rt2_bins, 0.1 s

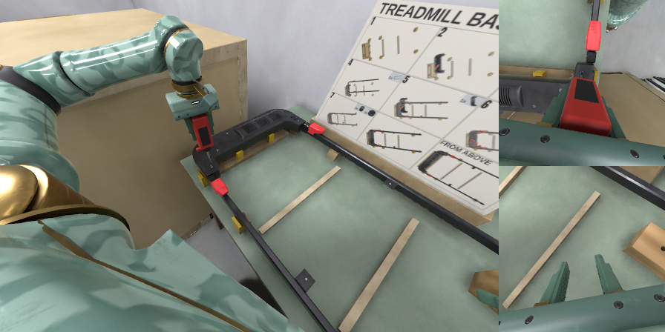R 404 -355 153, 43 25 -87, 51 -86 1, 40. L 397 359 246, 1 1 -100, -87 49 -1, 42. Base. Head 32 50. Camera 145 40 552, 55 34 -77, 53 -85 0

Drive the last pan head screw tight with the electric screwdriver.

0 128 128 128 128 128 128 162 128 128 128 128 128 128 181 128 128 128 128 128
